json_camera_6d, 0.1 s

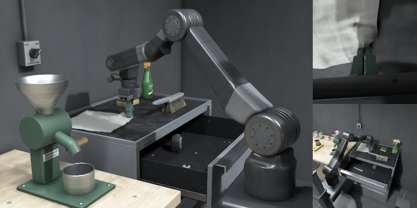R -111 44 1554, 0 97 25, 34 -23 91, 3. Camera 598, -1 -97 -25
{"arm": {"position": [-0.111, 0.044, 1.554], "rotation": [-0.942, -0.079, 0.326, 0.335, -0.234, 0.913], "gripper": 0.003}}

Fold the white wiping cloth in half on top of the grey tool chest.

{"arm": {"position": [-0.124, 0.035, 1.547], "rotation": [-0.920, -0.086, 0.383, 0.390, -0.299, 0.871], "gripper": 0.005}}
